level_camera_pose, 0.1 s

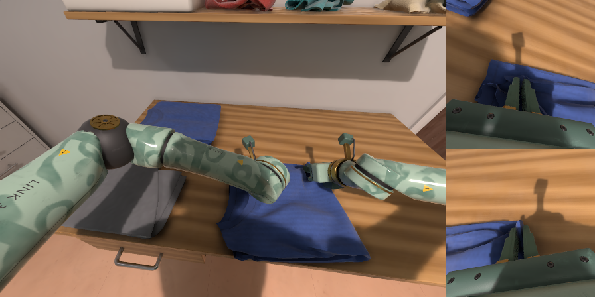R 286 421 329, -7 74 67, 99 0 11, 10. L 82 423 321, 0 75 66, 100 0 0, 7. Base. Head 0 45. Camera 1206, 0 70 71, 100 0 0
R572605332493574567599500511010 L520606330500575566600500500007 B500500500 E500500

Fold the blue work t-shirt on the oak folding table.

R571606332493575566599500511006 L521607330500575566600500500007
